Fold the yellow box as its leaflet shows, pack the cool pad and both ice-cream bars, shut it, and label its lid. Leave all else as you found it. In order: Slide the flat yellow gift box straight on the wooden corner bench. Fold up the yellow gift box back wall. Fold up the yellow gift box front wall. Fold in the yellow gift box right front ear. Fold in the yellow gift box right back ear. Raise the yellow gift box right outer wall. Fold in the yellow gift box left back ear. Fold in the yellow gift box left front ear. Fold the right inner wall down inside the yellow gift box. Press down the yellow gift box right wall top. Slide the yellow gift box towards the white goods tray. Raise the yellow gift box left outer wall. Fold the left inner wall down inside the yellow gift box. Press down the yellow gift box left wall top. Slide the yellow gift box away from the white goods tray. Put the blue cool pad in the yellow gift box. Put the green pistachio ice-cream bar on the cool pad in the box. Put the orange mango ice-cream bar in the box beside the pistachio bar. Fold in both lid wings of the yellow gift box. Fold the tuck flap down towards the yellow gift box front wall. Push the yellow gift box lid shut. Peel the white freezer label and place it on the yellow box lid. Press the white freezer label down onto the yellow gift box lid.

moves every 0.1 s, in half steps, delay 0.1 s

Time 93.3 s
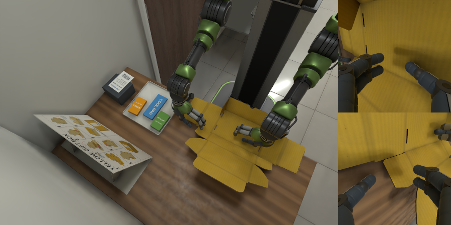C562 R507734354551574455568434468061t500460646i512538646m488538646e532655444 L557738342451579536564561453035t500526645i512474646m488474646e625658394

R534496448496496501500
R547488463 Lt500523503
R547474490497500495500
R541460514497498492500 Lt500524503
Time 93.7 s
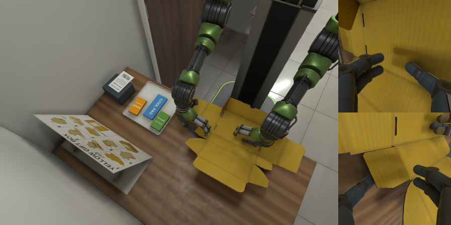C562 R514732347551573455569433471061t500460646i512538646m488538646e533654441 L557738341451579536564561454034t500526645i512474646m488474646e625658394

R536452529498498487500t500501499
R540452531499498481500
R550462524500498478500
R556472515499498477500
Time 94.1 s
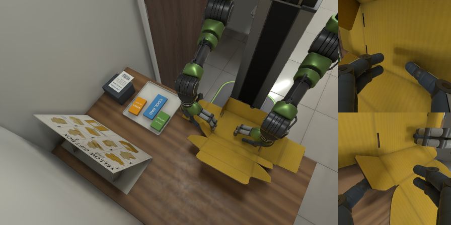C562 R520725351558568454563427472062t500459645i512538646m488538646e536657448 L557738342451579536564561453035t500526646i512474646m488474646e625658394

R564484505499498477500
R565496497499498477500t500502500 Lt500524502
R564508483497498481500
R559516472496498483500
